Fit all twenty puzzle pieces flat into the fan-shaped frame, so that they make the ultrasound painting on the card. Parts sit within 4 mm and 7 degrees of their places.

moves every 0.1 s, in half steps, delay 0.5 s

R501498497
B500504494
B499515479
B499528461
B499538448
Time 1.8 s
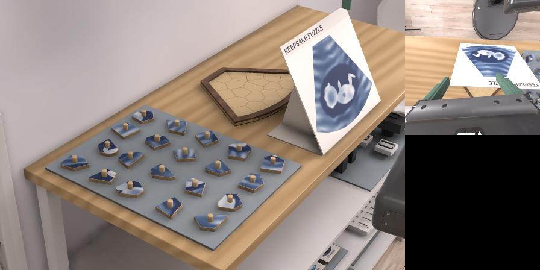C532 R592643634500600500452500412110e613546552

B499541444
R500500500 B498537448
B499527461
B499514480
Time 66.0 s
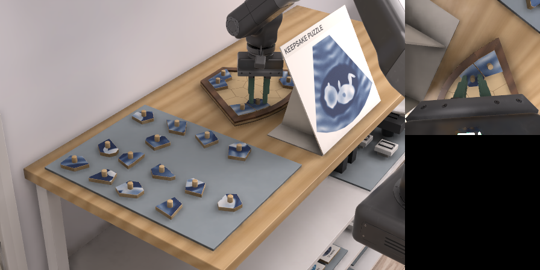C532 R538707627500600500400500501024e563578572

R454492410500482500500
R461496400500480500500
R468496396499480501500
R481500394499480501500
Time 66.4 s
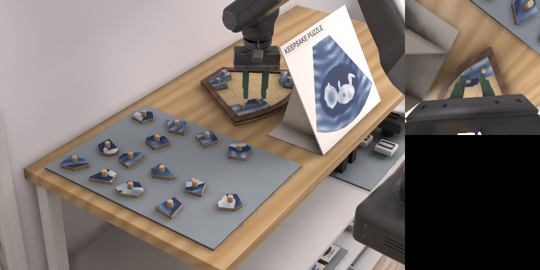C532 R534702621500600500400500497037e563575568

R492504394500482500500
R499510404500484500500
R502512421499486501500
R504514445497490500500
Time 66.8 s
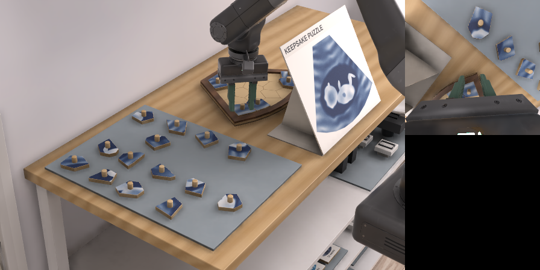C532 R525701602501600501401501483037e559570556

R504514465500492500500
R503510483500496500500
R503502494
R503498500
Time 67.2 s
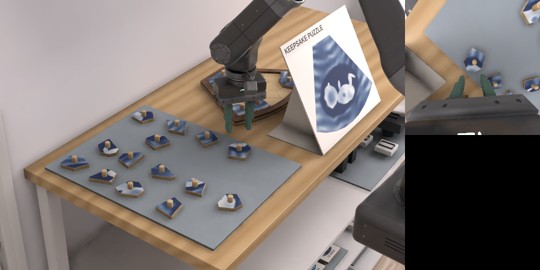C532 R523702580500600501405500470037e557566544

hold
hold
hold
R500508500
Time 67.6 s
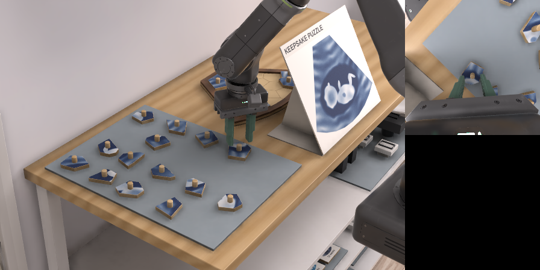C532 R523705574500600500406500466037e555566540

R500518500
R500522500
R503518500500500500464
R503510500
R503504500
R501500499
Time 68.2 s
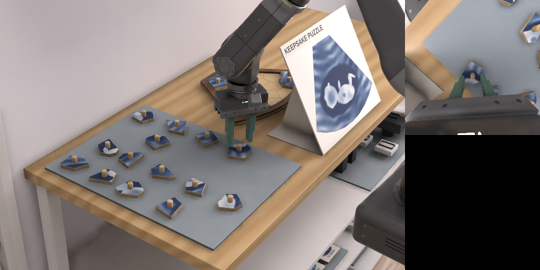C532 R523706574500600500406500466037e554566540

hold
hold
hold
hold
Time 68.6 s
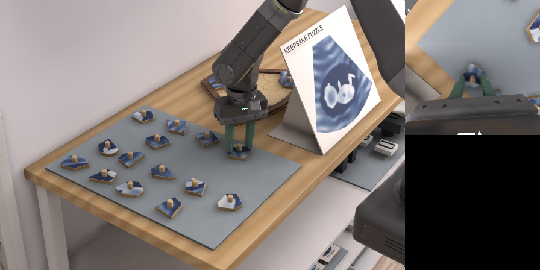C532 R523710574501600500406501466037e552569542

R501486499
R501474501
R499464510500504500500
R495460523500512500500
R489464545500522500500
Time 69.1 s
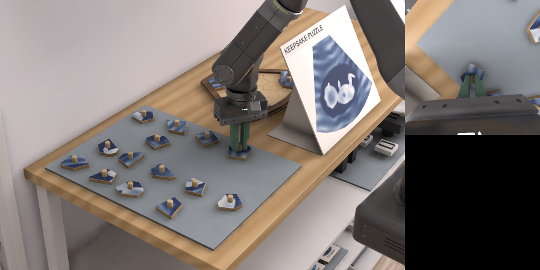C532 R523710574500600500406500466011e551569542

R482472569500530500500
R480482592500540500500
R481488608500548500500
R491494615501552501500
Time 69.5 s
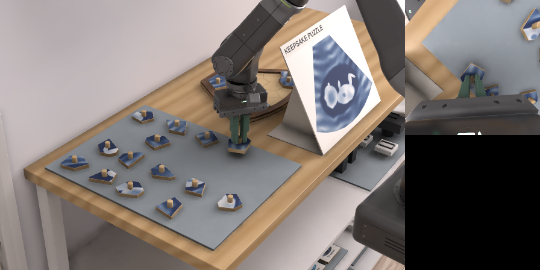C532 R522704576500600500405500468011e554567541

R501498616501552501500
R514500614501550501500
R522504612501550499500
R526508599501546499500
